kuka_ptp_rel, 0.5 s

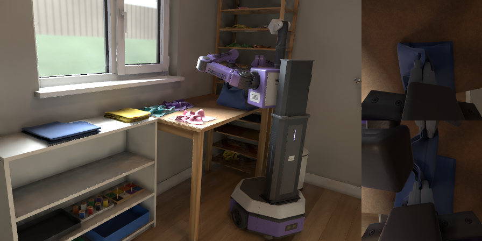R joints 94 17 109 127 -68 -118 97, 359 65 967, 48 29 -83, 71 -69 17, 5. L joints 113 45 90 114 -45 -113 117, 469 130 969, 25 -1 -97, 19 -98 6, 7. Torso joints 612. Base. Camera -1525 1329 1243, 89 -37 -25, -37 -93 3

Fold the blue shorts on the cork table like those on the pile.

R: PTP_REL {A1 -14.09, A2 11.93, A3 3.98, A4 5.79, A5 -10.11, A6 6.95, A7 -8.20}
R: GRIP(0.0)
L: PTP_REL {A1 -3.06, A2 -13.34, A3 -4.31, A4 -12.36, A5 0.71, A6 -1.86, A7 5.10}
L: GRIP(5.7)
SET_torso({t1 -0.8})
